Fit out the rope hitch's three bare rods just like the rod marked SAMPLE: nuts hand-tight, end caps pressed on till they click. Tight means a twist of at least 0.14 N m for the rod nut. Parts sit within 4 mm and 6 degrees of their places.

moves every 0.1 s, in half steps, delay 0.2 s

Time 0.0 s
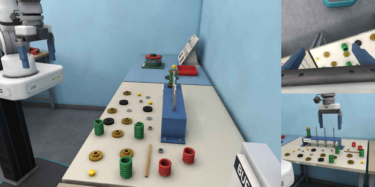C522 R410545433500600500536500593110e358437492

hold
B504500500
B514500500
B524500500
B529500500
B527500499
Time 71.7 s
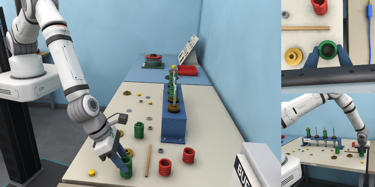C522 R489616383552585498496500400041e420494430

R507448513500498500500
R514428525
R528422547500496500500
R538426566500494500500
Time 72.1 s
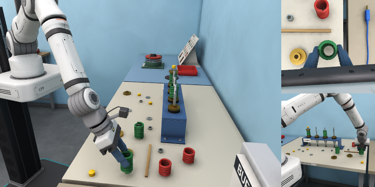C522 R490609385552586498497500400041e419491432

R546430577500492500500
R547430580500492500500
R547430580500492500500
R547430580500492500500
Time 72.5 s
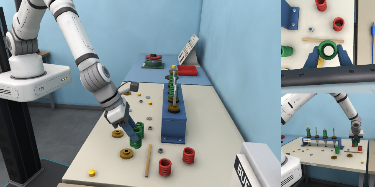C522 R498594398552586500501499400041e420479442

R548430578500494500500
R548430578501494498500
R547430580501492498500
R547430580500492500500
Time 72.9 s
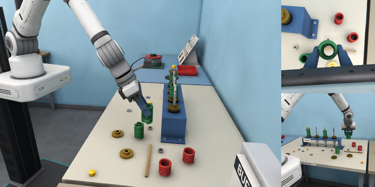C522 R507580414551586502505499400041e421470454

R547430580500492500500
R548430578501494498500
R551432577501494498500
R553438578500494500500
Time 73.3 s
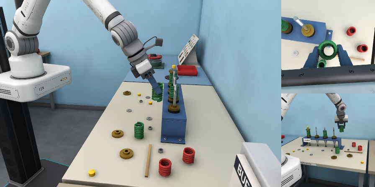C522 R517566431551586505511499401041e420464464

R566452573500494500500
R576474567
R564516546
R540556527
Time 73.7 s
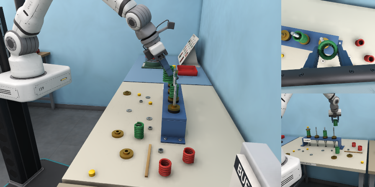C522 R529555446551586507515499401041e422462473

R515580510
R504584502
R498584499
R497578501
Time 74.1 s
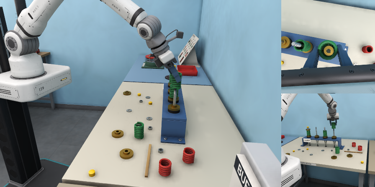C522 R537567451551586507515500401041e430469475

R498558499
R498536499
R498516499
hold
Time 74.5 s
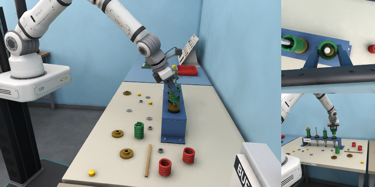C522 R537581451551586507515500401041e436476473

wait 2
R497502501
R497508501
R497512501
R500512500
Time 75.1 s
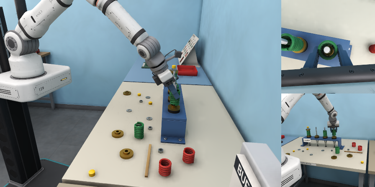C522 R537583451551586507515500401041e437477472

hold
hold
hold
R498500499500500500515
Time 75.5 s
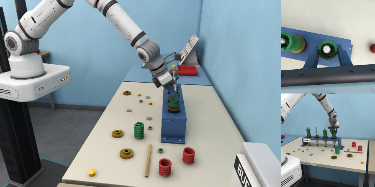C522 R537585451551586507515500401041e437478472

R498500499500500500513
hold
hold
R499500502
hold
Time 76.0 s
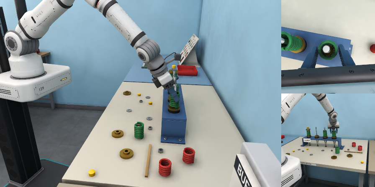C522 R537585451551586507515500401053e437478472

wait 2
R492496498
R479490496
R459484493500498500500
R441482488499492502510
